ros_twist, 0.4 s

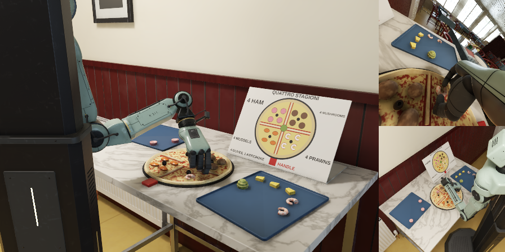R 177 -419 882, 0 -1 -100, -92 -39 1, 16, tips 23 32 129, 23 80 130, 8 54 76, -13 51 67. Base. Camera -917 -423 1390, 96 4 -29, 3 -100 -1

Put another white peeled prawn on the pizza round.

twist: {linear: {x: 0.001, y: -0.001, z: -0.024}, angular: {x: 0.00, y: 0.00, z: 0.00}}
gripper: {position: 0.016}
thumb: {thumb_x: 0.001, thumb_y: -0.016, thumb_z: 0.003}
index: {index_x: -0.003, index_y: 0.016, index_z: 0.007}
middle: {middle_x: 0.000, middle_y: 0.000, middle_z: 0.000}
ring: {ring_x: 0.000, ring_y: 0.000, ring_z: 0.000}
cmd_vel: {linear: {x: 0.000, y: 0.000}, angular: {z: 0.000}}
